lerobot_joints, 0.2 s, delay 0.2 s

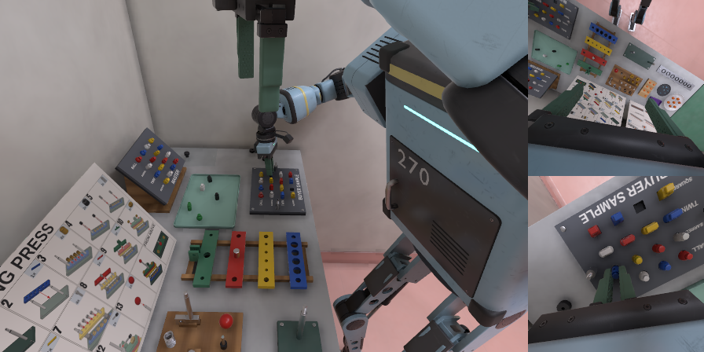R joints -22 67 21 109 77 -80 36, 261 -507 35, -9 17 -98, 49 87 10, 12. L joints 135 4 -73 69 -69 115 -105, 432 -13 523, 0 0 -100, 0 100 0, 110. Torso joints 471. Base. Camera 511 327 632, -21 -78 -58, -97 25 2
{"right_j1.pos": -22.4, "right_j2.pos": 67.4, "right_j3.pos": 21.3, "right_j4.pos": 108.6, "right_j5.pos": 77.0, "right_j6.pos": -80.3, "right_j7.pos": 36.2, "right_grip.pos": 11, "left_j1.pos": 135.1, "left_j2.pos": 3.6, "left_j3.pos": -73.4, "left_j4.pos": 69.4, "left_j5.pos": -69.0, "left_j6.pos": 115.0, "left_j7.pos": -105.3, "left_grip.pos": 100, "t1.pos": 471.3, "forward.pos": 0.0, "left.pos": 0.0, "turn_left.pos": 0.0}

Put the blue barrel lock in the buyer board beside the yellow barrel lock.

{"right_j1.pos": -27.2, "right_j2.pos": 64.4, "right_j3.pos": 23.2, "right_j4.pos": 117.0, "right_j5.pos": 62.6, "right_j6.pos": -77.0, "right_j7.pos": 43.8, "right_grip.pos": 0, "left_j1.pos": 135.1, "left_j2.pos": 3.5, "left_j3.pos": -73.4, "left_j4.pos": 69.3, "left_j5.pos": -69.0, "left_j6.pos": 115.0, "left_j7.pos": -105.4, "left_grip.pos": 100, "t1.pos": 471.3, "forward.pos": 0.0, "left.pos": 0.0, "turn_left.pos": 0.0}
